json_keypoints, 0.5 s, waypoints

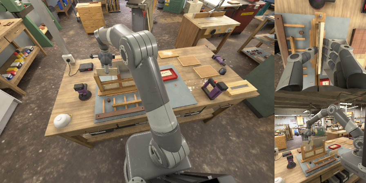R 685 263 281, 9 15 -99, 100 0 9, 8, tips 0 -19 176, 30 13 178, 0 13 178, -30 13 178. Base. Head -11 53. Camera 13 143 847, 59 -11 -80, -19 -98 0
{"arm": {"points": [674.7, 245.7, 399.4, 671.0, 263.4, 280.0, 699.3, 263.3, 282.5], "thumb": [0.0, -18.6, 175.6], "index": [30.3, 13.1, 178.1], "middle": [0.0, 13.1, 177.8], "ring": [-30.3, 13.0, 178.0]}, "base": [0.0, 0.0, 0.000], "head": [-0.190, 0.930]}

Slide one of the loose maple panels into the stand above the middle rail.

{"arm": {"points": [676.1, 268.2, 380.5, 676.0, 269.4, 260.1, 695.9, 269.7, 261.7], "thumb": [0.0, 0.1, 167.4], "index": [30.3, 3.6, 174.7], "middle": [0.0, 4.9, 174.8], "ring": [-30.3, 3.5, 174.6]}}
